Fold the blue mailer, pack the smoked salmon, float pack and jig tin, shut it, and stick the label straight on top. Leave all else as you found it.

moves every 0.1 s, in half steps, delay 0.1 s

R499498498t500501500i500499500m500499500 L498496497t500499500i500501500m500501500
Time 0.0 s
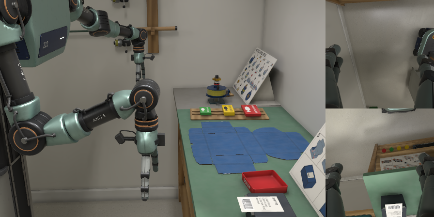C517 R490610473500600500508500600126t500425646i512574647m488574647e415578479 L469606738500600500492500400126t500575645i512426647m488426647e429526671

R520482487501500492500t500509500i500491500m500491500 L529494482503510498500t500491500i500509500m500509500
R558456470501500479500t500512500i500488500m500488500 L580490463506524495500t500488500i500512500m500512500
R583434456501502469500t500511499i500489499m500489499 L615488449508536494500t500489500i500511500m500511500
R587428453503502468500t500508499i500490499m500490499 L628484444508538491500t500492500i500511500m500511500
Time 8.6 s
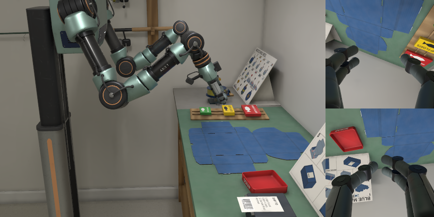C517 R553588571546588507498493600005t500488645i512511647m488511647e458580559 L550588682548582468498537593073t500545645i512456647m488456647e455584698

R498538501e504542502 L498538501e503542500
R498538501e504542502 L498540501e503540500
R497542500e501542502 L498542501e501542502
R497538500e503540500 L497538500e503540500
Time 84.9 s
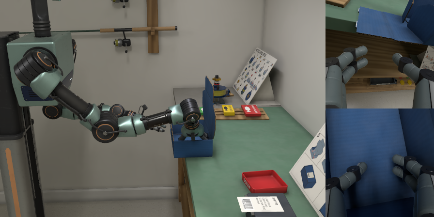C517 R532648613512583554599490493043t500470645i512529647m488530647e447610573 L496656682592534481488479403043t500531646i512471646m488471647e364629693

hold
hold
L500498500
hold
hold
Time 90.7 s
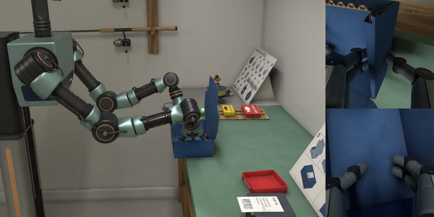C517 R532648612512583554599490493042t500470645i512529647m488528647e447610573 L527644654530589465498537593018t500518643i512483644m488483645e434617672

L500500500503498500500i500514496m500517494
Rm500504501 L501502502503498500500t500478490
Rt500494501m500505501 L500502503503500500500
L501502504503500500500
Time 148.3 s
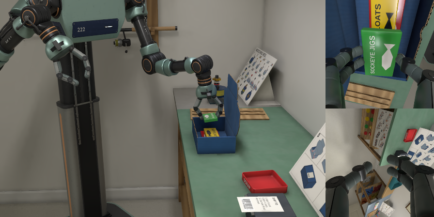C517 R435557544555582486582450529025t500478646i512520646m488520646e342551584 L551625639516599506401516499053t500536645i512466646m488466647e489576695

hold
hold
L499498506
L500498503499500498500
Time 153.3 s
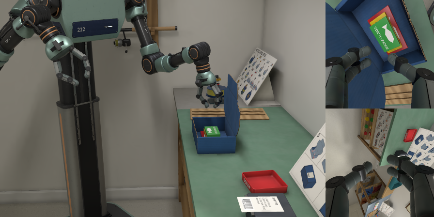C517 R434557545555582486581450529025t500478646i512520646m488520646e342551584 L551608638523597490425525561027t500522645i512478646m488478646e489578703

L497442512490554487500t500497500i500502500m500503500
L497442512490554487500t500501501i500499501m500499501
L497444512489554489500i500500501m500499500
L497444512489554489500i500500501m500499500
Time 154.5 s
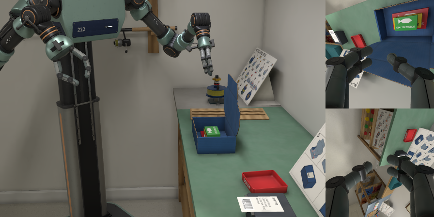C517 R435557545555582486581450529025t500478646i512520646m488520646e342551584 L549572642509583445534549580025t500521646i512480647m488479647e519557742

L498486504
hold
hold
hold
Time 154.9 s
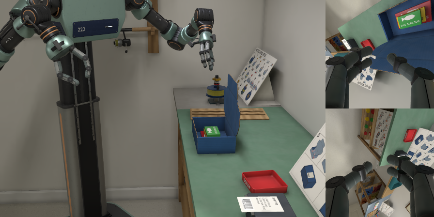C517 R435557545555582486582450529025t500478646i512520646m488520646e343551584 L549569643505582442542550575025t500521646i512480647m488479647e520555744

hold
B501499502
B503496509
B505491520
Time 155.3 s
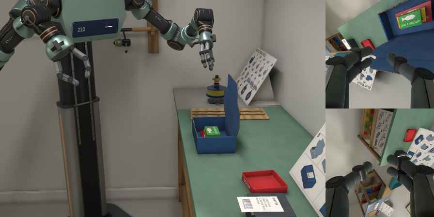C517 R435557545555582486581450530025t500478646i512520646m488520646e343551583 L549569643506581442542551575025t500521646i512480647m488479647e519555745

B508487532
B512483541
B515478551
B517475559
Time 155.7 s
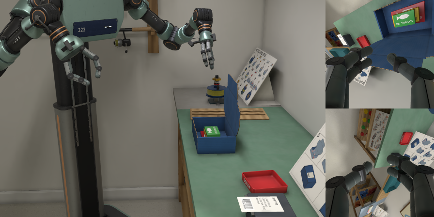C517 R448556542556582492578450538025t500478646i512520646m488520646e355551568 L552569651511581443534551579025t500521646i512480647m488479647e510555749

B519473566
B521471571
B522469576
B523468579
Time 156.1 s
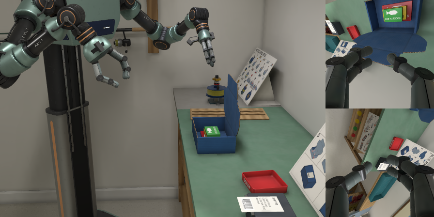C517 R474557538557582503569450553025t500478646i512520646m488520646e379551545 L554569666523582447517551585025t500521646i512480647m488479647e493555754

B523467581
B524467583
L498498501 B524468580
B523469577
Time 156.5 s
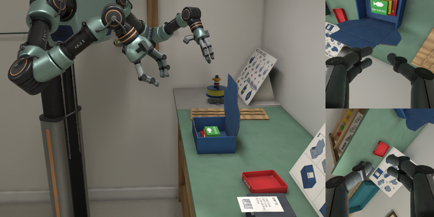C517 R506557541554582517554450567025t500478646i512520646m488520646e411551526 L553569685535582453497551586025t500521646i512480647m488479647e473555756

B521470574
B519472569
B517475559
B515478552
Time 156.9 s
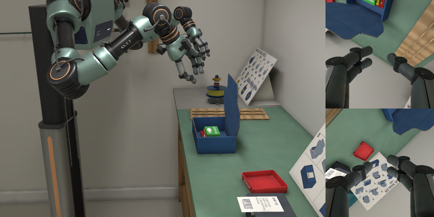C517 R532557550550582528539450577025t500478646i512520646m488520646e441551516 L548569700543582462479550584025t500521646i512480647m488479647e456554754

B512482543
B509487533
B506491523
B503495512
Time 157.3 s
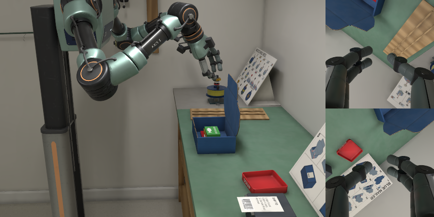C517 R546557558546582534530450581025t500478646i512520646m488520646e457551513 L544569709548582467469550581025t500521646i512480647m488479647e447554752

hold
hold
hold
hold
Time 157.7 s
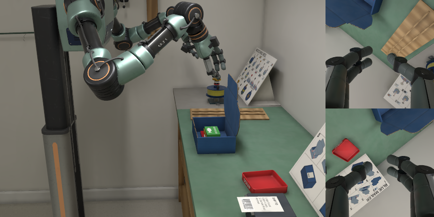C517 R547557559546582534529450582025t500478646i512520646m488520646e458551513 L543569710548581468468551580025t500521646i512480647m488479647e447554752

hold
R499500498
R497506500e501510502 L497506500e502510499
R496516501e502522503 L496518501e502522499
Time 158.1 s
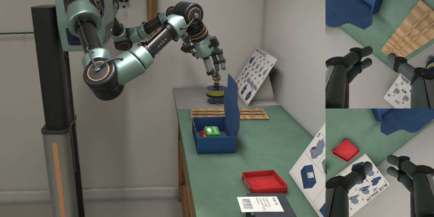C517 R547557559546582534529450582025t500478646i512520646m488520646e458551513 L544569710548582468468551580025t500521646i512480647m488479647e447555751

R496530501e502536503 L496530501e502534499
R497542500e501544504 L497542500e502544496
R499552498e498548504 L497552500e498550494
R499550498e498546504 L497550500e499548496
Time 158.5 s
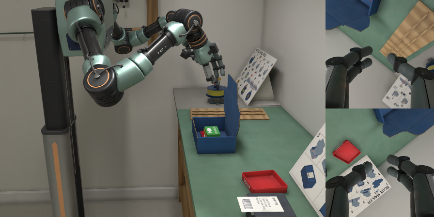C517 R547565559546582534529450582025t500478646i512520646m488520646e458560513 L544577710548581468468551580025t500521646i512480647m488479647e446563751

R497544500e500546503 L497542500e502546496
R496540501e502546503 L497538500e503546498
R496538501e502544503 L497538500e503544498
R497538500e504544502 L498538501e503544498
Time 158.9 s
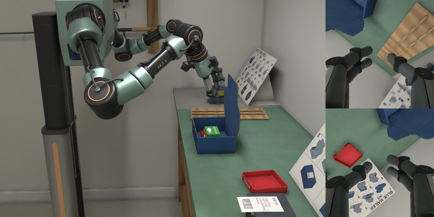C517 R547575559546582534529450582025t500478646i512520646m488520646e457569513 L544587710548582468468551580025t500521646i512480647m488479647e446573751

R497538500e502544503 L498538501e503544498
R497538500e502544503 L497538500e502544499
R497544500e501546502 L497544500e500546497
R497540500e501544502 L497540500e502544499
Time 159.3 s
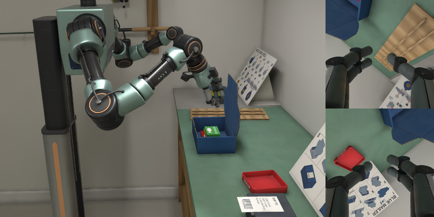C517 R547583559546582534529450582025t500478646i512520646m488520646e457578513 L544596710548581468468551580025t500521646i512480647m488479647e446581751

R497540500e501544502 L497540500e502544499
R497538500e502544503 L497538500e503544498
R497540500e502544503 L497540500e503544498
R497534500e504542502 L498532501e504540499
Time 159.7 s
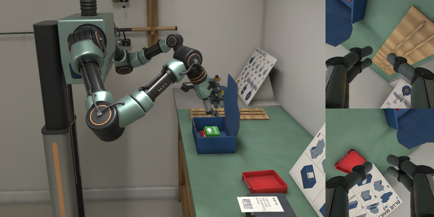C517 R547592559546582534529450582025t500478646i512520646m488520646e457587513 L544605710548582468468551580025t500521646i512480647m488479647e446590751

R497522500e508536501 L498522501e507534502
R497508500 L497508500
hold
hold
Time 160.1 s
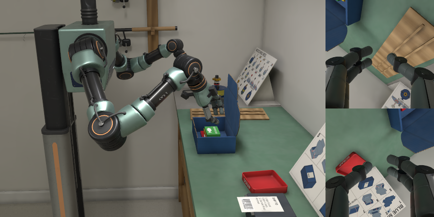C517 R547596559546582534529450582025t500478646i512520646m488520646e458591513 L544609710548581468468551580025t500521646i512480647m488479647e447594751

hold
hold
R513494507516506518500 L510498500484490515500
R526488518530514535500 L522496496466480528500
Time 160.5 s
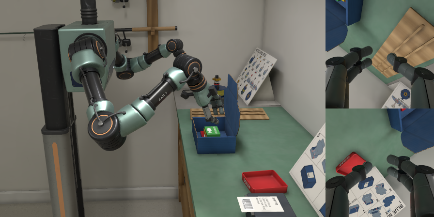C517 R547597559545582534530450581025t500478646i512520646m488520646e461592515 L544609710548582467468551580025t500521646i512480647m488479647e449595750

R534486527537516545500 L532496493457474536500
R534488527537516545500 L532496493458474537500
R528486524537516542500 L527494492460476536500
R524484522539516543500 L522492493459476535500
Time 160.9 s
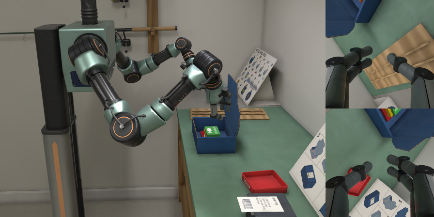C517 R554594565524581553555444561025t500478646i512520646m488520646e478594528 L550608708533580450440559554025t500521646i512480647m488479647e461598743

R524486522537516542500 L522494493460476533500
R528486524537516542500 L525494493460474536500
R532488528537516542500 L527496489458474537500
R530488535536516543500 L527496482460474536500
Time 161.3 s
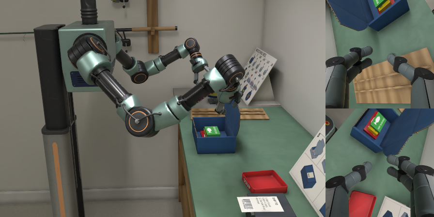C517 R560591570507568573578451539025t500478646i512520646m488520646e488590535 L555607706524570433418552524025t500521646i512480647m488479647e469597738

R526488550536516543500 L527496466460474533500
R526488563537518542500 L525496450459474535500
R524488570537518542500 L523496444459476535500
R525488572537516542500 L524496443460476536500
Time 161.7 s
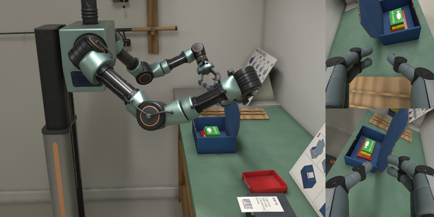C517 R566588582498547588594471517025t500478646i512520646m488520646e493589544 L561606698522553418405531495025t500521646i512480647m488479647e474598732

R526488573537516542500 L524496443461474535500
R524490570536516540500 L524496446462476532500
R513494543522510526500 L513496465475484520500
R503496513509504508500 L503498488491494507500
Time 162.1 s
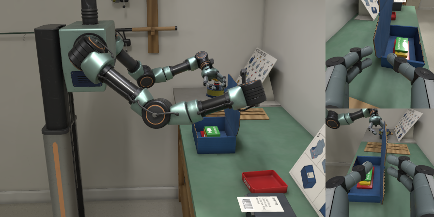C517 R572586597498522598600497503025t500478646i512520646m488520646e495590551 L567605686525535410403503474025t500521646i512480647m488479647e475601726

hold
hold
hold
L498498501
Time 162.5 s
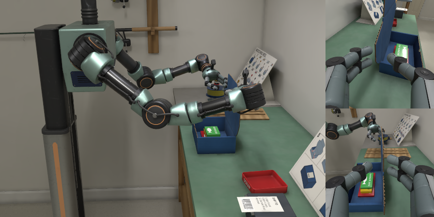C517 R572586597498520598600499502025t500478646i512520646m488520646e495590551 L567605686526534409404501473025t500521646i512480647m488479647e475602725

R497498502
R497498502
hold
hold
R497502522 L504506476
